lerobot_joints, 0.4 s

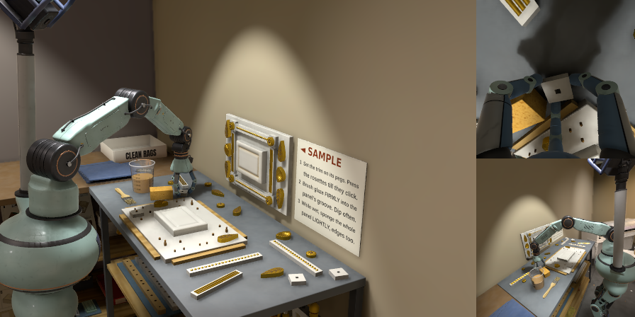R joints -31 61 62 -3 54 112, 550 341 25, 0 0 -100, 20 -98 0, 49, tips 0 -32 146, 28 16 146, -29 17 146. Torso joints 316. Base. Camera -226 -1560 755, 47 84 -27, 88 -48 1
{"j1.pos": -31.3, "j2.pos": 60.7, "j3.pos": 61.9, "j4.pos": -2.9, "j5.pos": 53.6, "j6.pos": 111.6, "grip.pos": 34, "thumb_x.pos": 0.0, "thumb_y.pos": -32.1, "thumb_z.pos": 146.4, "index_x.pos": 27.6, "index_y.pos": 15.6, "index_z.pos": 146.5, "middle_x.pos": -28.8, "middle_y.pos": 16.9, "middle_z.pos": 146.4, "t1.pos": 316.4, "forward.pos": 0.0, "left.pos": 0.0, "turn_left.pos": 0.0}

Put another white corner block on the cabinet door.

{"j1.pos": -28.8, "j2.pos": 53.5, "j3.pos": 70.2, "j4.pos": -2.8, "j5.pos": 53.0, "j6.pos": 98.3, "grip.pos": 24, "thumb_x.pos": 0.0, "thumb_y.pos": -27.2, "thumb_z.pos": 145.0, "index_x.pos": 20.5, "index_y.pos": 11.2, "index_z.pos": 144.3, "middle_x.pos": -22.5, "middle_y.pos": 12.4, "middle_z.pos": 144.8, "t1.pos": 316.4, "forward.pos": -0.1, "left.pos": -0.1, "turn_left.pos": 0.0}
